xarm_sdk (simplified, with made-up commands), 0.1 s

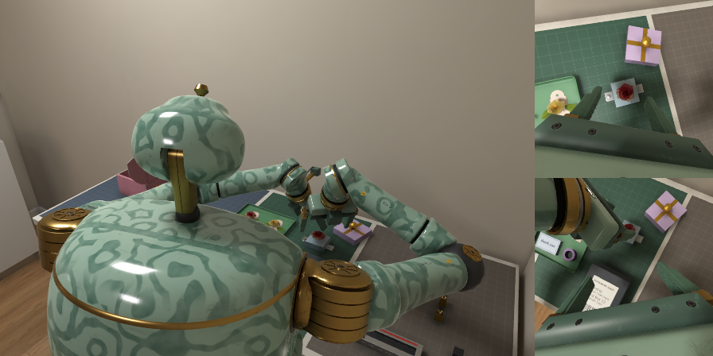R 485 -170 169, 37 17 -91, 43 -91 1, 110. L 607 -125 95, 36 -30 -88, -64 -77 1, 75. Base. Camera -358 -259 779, 84 25 -49, 29 -96 1
right.set_servo_cartesian([485.3, -170.1, 169.5, 179.7, -24.3, 25.3])
right.set_gripper_position(850)
left.set_servo_cartesian([607.2, -124.5, 95.1, 179.5, -28.0, -39.3])
left.set_gripper_position(580)
base.move(0.0, 0.0, 0.0)

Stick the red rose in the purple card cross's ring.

left.set_servo_cartesian([608.2, -126.8, 89.4, 179.5, -27.9, -39.3])
left.set_gripper_position(417)
base.move(0.0, 0.1, 0.0)
